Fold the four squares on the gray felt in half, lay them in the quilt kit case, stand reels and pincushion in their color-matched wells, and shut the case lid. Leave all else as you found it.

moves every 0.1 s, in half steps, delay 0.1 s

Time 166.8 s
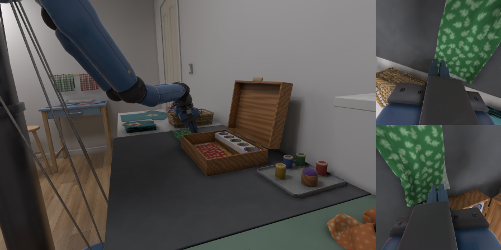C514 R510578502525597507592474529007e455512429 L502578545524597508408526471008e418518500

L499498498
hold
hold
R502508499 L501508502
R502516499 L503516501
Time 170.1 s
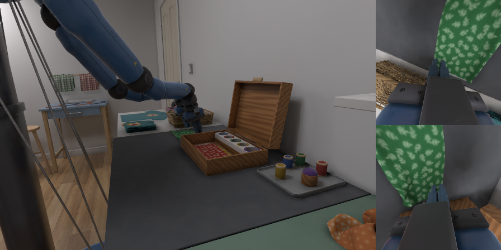C514 R516578507524597507588475540007e461504436 L502578548523597507412524459008e420516503

hold
hold
R485494495500502504504 L487494494499502503504
R472488491498504508510 L474488487500506507509
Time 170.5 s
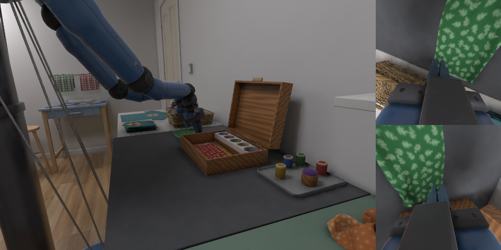C514 R516578507524597507588475540007e461504436 L502578548523597507412524459008e420516503

R463484489499504510500 L465486483499506510500
R462484487497506511515 L461484481497506511514
R461488485497506511500 L461486481497506511500
R461490488498506513500 L461492481497506511500
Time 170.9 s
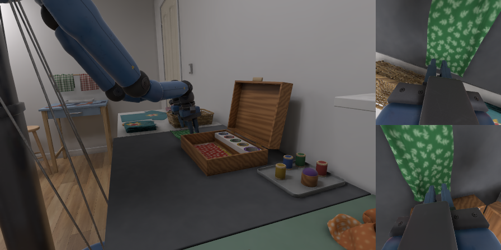C514 R509575504517598505591482537022e458508433 L495575545517598505409518463021e417519501

R461498488496506514500 L462498483498506513500
R463504489495506512500 L462504483496506514500
R462508487497506511500 L463508484495506512500
R465510488497506511500 L464510486495504512500
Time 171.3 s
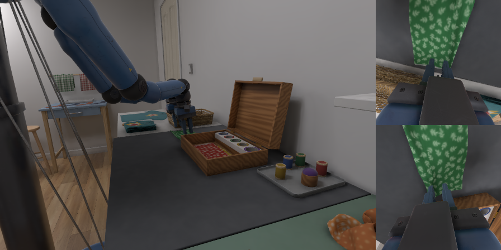C514 R500575502508600502594492533022e456510432 L487575541508600502406509467022e413521499

R472508491497504511500 L470508488497504511500
R477506492498502508500 L476506491498504508500
hold
L496500498
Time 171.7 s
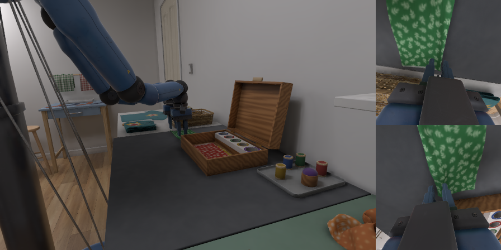C514 R494576500501600500595499530022e454512430 L480577538501600500405500470022e411522497

R500500500
hold
R500502500 L500502500
R503510501500498500500 L501510502500496500500
R504520502500494500500 L500520504500494500500
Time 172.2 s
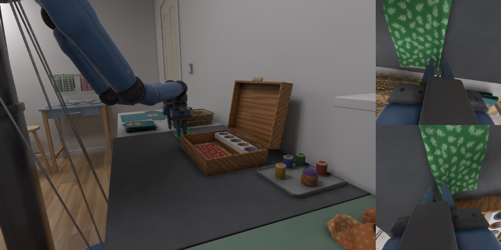C514 R493577500500600500595499530022e454512430 L479577538500600500405500470022e411522497

R504524502500492500500 L500524504500494500500
R504524502500494500500 L499524503500494500500
R503518501 L498520501
R500512500 L500514500
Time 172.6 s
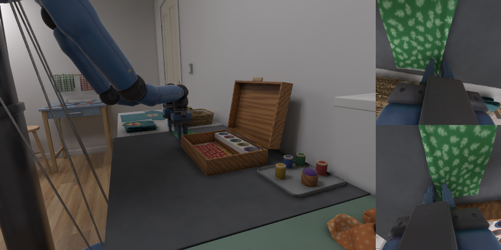C514 R494582500500600500594500535022e455511431 L479582539500600499406500466022e411522498

R500510500 L500510500
R500508500 L500506500
hold
hold
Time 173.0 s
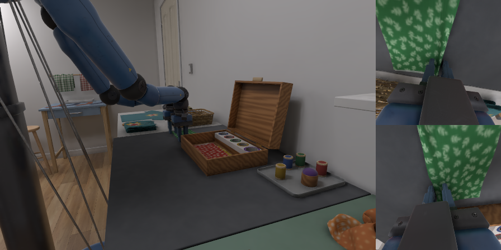C514 R495584500500600500594500535022e456510432 L479584539500600500406500466022e411522498

R499504498498500501496 L500504500500500500497
hold
hold
hold
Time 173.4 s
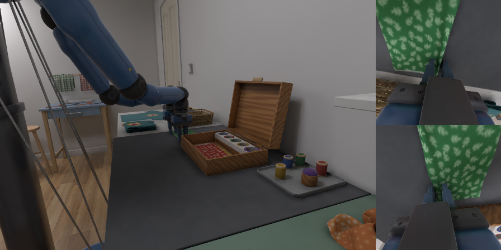C514 R494584500500600500594500535022e456510432 L479584539501600500406501466022e411522498

hold
hold
R499504498500500500496 L499504498498500501496
R500504500
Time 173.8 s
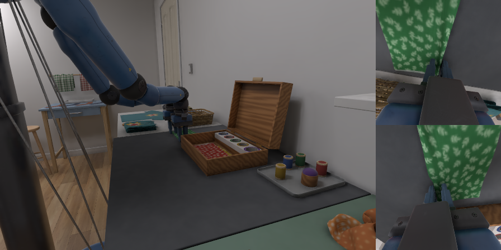C514 R494584500500600500594500535015e456510432 L480584539501600500406501466015e411522498

R502504499500500500496 L500504500500500500496
R503504501 L503504501
R503504501500500500497 L503504501499500503497
R504504500
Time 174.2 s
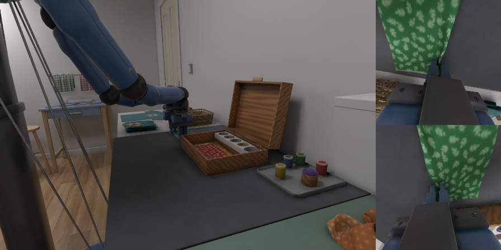C514 R495584500500600501594499535007e456510432 L480584539501600500406501466007e411522498

R504504500498500501497 L503504501500500500497
R504504500 L505504501
R505504501500500500500
L505504501
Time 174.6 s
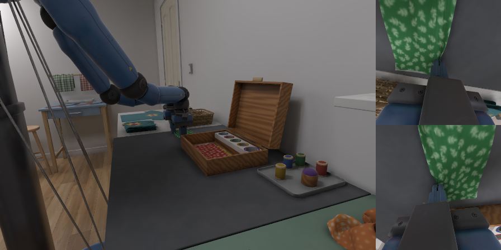C514 R495584501500600500594500535002e456509433 L480584539500600500406500466002e412522498

L505504501
R505504501 L505504501
L505504501
L504504502
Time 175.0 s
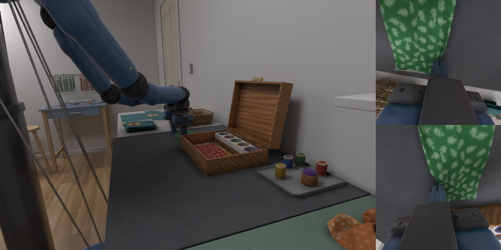C514 R496584501500600500594500535002e457509433 L481584539500600500406500466002e412521498

hold
hold
R505490501501502497500 L509490504501502497500
R511476503501504495500 L517476506501504495500
R514462504500506493500 L520462507503504494500
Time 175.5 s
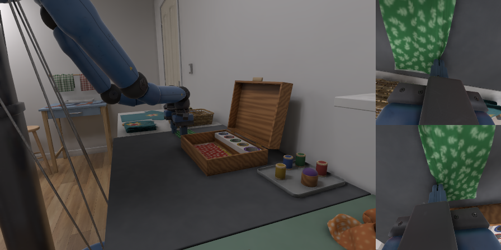C514 R496583501501600501594499535002e457509433 L481583540501600500406501466002e413521498

R513456502502506492500 L520454507503506494500
R513452502502504492500 L522450506502506492500
R514450504502504492500 L523450508502502492500
R520448507502502492500 L527450510502500492500
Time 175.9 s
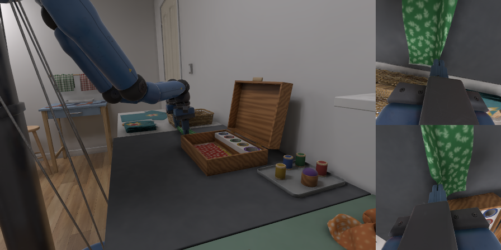C514 R499574502506600502595493531002e456510431 L486574541507600502405507470002e414520499

R526450508502500492500 L531450510502500492500
R531448510504500491500 L533448509502500492500
R535446508504500491500 L533444509504500491500
R535444508504500491500 L533442509503500489500
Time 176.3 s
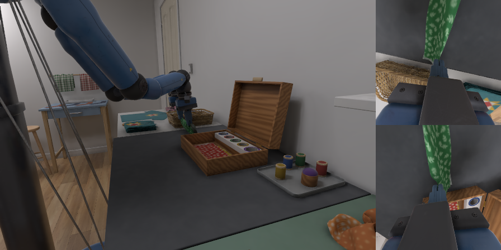C514 R505563503513599504594486530002e457510432 L493563543513599504405513470002e418518501

R535442508502500492500 L532444507503500489500
R532446507502500492500 L529448506502500492500
R527450503502500492500 L527450503503500494500
R525452495502500492500 L525450495503500494500
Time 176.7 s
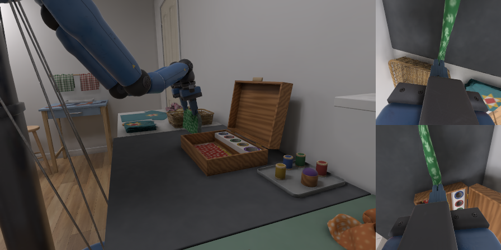C514 R512550505519598507593480530002e460506434 L500550545520598506407521471002e422515503

R523452484501500495500 L522452483501500495500
R524454470501500495500 L524452470501500495500
R526456457501500495500 L527456459501502495500
R527466450 L528466452
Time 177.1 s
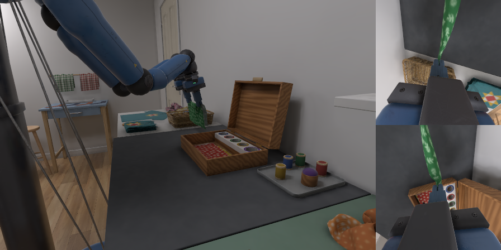C514 R518539502524597508592474529002e461506433 L505540542524597507408526471002e425513503

R527478450501500497500 L526478448501500497500
R526490446 L525488444
R526498441 L526496441
R527500436499500498500 L527500436
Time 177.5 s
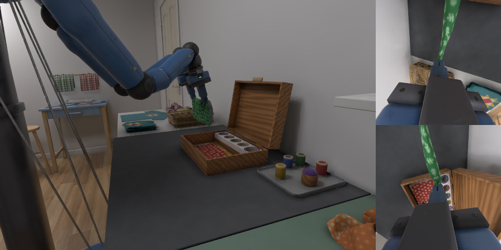C514 R524534490526596509592472529002e463510427 L511534530527596508408528471002e429512498

R529500430 L529500430501500497500
R529500423 L529500423
R530498420 L530500420
R530500420501500497500 L530498420
